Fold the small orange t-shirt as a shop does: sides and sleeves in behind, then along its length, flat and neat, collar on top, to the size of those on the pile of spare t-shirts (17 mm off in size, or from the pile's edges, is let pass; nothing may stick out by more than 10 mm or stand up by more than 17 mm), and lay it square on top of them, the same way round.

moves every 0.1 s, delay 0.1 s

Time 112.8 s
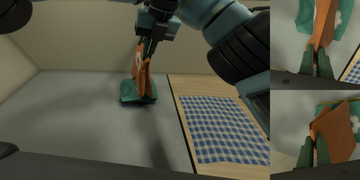C549 R507543355455589495589545508008e553519288 L510544325482598509598517509007e450495290 E506549

R502496495500505497500 L494497495500504498500
R505498493500508496500 L494498492500508498500
R507498489500512496500e538504502 L494499489500512498500e482494498
R507499485499515496500e540502500 L492499486499515498500
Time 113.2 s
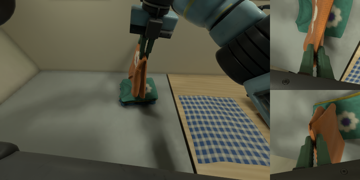C549 R508541353459591498591541502008e558519289 L508542323486599510599514503007e444494289 E506549

R508500484499515496500 L492499486499515498500
R507501485499514496500 L493500488499514498500
R507501486498513496500 L493501489499513498500
R507502486498513496500 L493501489499513498500
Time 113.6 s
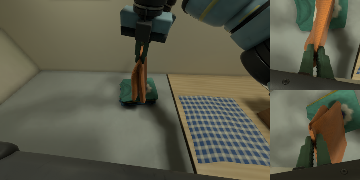C549 R511541346467594506592534479008e573520288 L504542317492599511597510478007e436493289 E506549

R506501485498513496500 L492501490499513498500
R506501485498513496500 L493501490498513498500
R506501485497513496500 L493501490498514498500
R506501484497513496500 L494502491499514498500
